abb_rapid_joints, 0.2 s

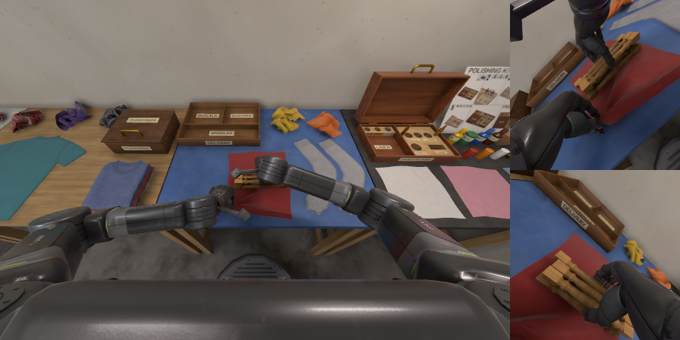R joints 44 22 -70 107 16 -84 65, 438 -20 49, 0 0 -100, 99 12 0, 55, tips 15 15 124, 21 85 126, 4 84 125, -12 83 122, -28 82 110. L joints 39 42 -80 131 10 -83 74, 320 96 35, -1 0 -100, -98 18 1, 0, tips 18 -47 125, 21 -61 126, 3 -46 125, -13 -47 122, -27 -49 109. Torso joints 362. Base. Head 0 54. Camera 66 1 624, 58 0 -82, 0 -100 0
T_ROB_R: MoveAbsJ [44.4,22.4,-70.1,106.7,15.5,-84.1,65.0], vmax, fine, tool0;
T_ROB_R: g_MoveTo 54.6;
T_ROB_R: Set_thumb [15.4,15.1,124.3];
T_ROB_R: Set_index [20.9,85.1,125.5];
T_ROB_R: Set_middle [4.1,84.4,125.3];
T_ROB_R: Set_ring [-12.4,83.1,121.7];
T_ROB_R: Set_little [-27.6,81.9,109.5];
T_ROB_L: MoveAbsJ [38.9,42.3,-80.4,130.9,9.7,-82.9,74.3], vmax, fine, tool0;
T_ROB_L: g_MoveTo 0.0;
T_ROB_L: Set_thumb [17.7,-47.0,124.7];
T_ROB_L: Set_index [21.0,-60.5,126.3];
T_ROB_L: Set_middle [2.9,-46.1,125.1];
T_ROB_L: Set_ring [-12.6,-47.1,121.9];
T_ROB_L: Set_little [-27.4,-48.9,109.0];
Set_torso [362.2];
Set_base [0.0,0.0,0.0];
Set_head [0.0,54.5];

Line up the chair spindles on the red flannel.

T_ROB_R: MoveAbsJ [43.6,22.3,-70.4,106.2,14.7,-83.4,65.3], vmax, fine, tool0;
T_ROB_R: g_MoveTo 39.6;
T_ROB_R: Set_thumb [14.7,29.2,122.3];
T_ROB_R: Set_index [20.8,77.5,124.7];
T_ROB_R: Set_middle [4.0,79.6,124.4];
T_ROB_R: Set_ring [-12.4,80.1,120.7];
T_ROB_R: Set_little [-27.5,81.7,109.5];
T_ROB_L: Set_thumb [17.3,-68.3,115.8];
T_ROB_L: Set_index [20.4,-46.5,121.6];
T_ROB_L: Set_middle [4.3,-41.5,122.3];
T_ROB_L: Set_ring [-12.6,-47.5,121.9];
T_ROB_L: Set_little [-27.3,-49.4,109.0];
Set_base [-0.1,0.0,0.0];
